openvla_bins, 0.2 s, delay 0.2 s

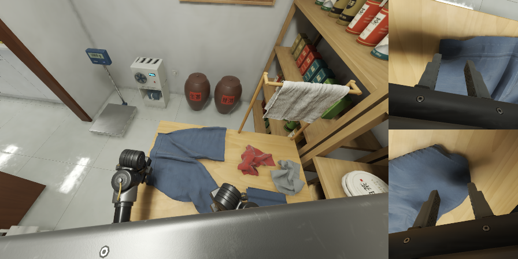R 108 350 644, -1 58 81, 44 73 -52, 45. L -238 236 722, 1 58 81, 18 -80 57, 38. Base. Head -6 54. Camera 1601, 0 -58 -81

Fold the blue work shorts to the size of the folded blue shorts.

128 135 134 128 128 127 105 127 135 136 128 128 128 88 128 128 128 128 128
